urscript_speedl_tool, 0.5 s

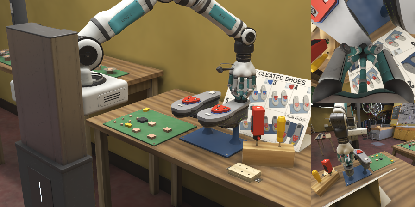R 346 602 1700, 0 100 0, 71 0 70, 21, tips 0 -19 146, 17 -6 146, 11 15 146, -11 14 146, -17 -6 146. Base. Camera 809, -1 35 94, 100 2 0

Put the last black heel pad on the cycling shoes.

speedl(in_tool([0.065, -0.018, -0.058, -0.01, 0.00, -0.05]), a=5)
rq_move(153)
set_thumb([0.000, -0.015, -0.005])
set_index([0.017, -0.008, -0.004])
set_middle([0.012, 0.013, -0.005])
set_ring([-0.010, 0.013, -0.005])
set_little([-0.017, -0.007, -0.004])
set_base([0.000, 0.000, 0.000])
